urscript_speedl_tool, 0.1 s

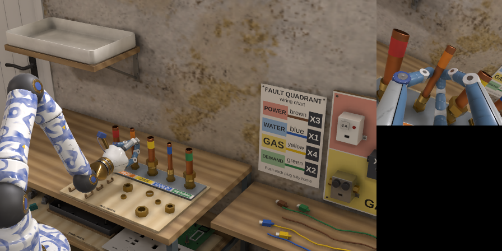R -199 887 1665, 52 -1 85, 85 7 -52, 7, tips 0 -19 146, 8 5 143, -2 5 144. Base. Camera 994, -1 44 90, 100 2 0

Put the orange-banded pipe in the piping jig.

speedl(in_tool([-0.040, -0.001, -0.001, 0.00, 0.00, 0.00]), a=5)
rq_move(243)
set_thumb([0.000, 0.000, 0.000])
set_index([0.000, 0.000, 0.000])
set_middle([0.000, 0.000, 0.000])
set_base([0.000, 0.000, 0.00])
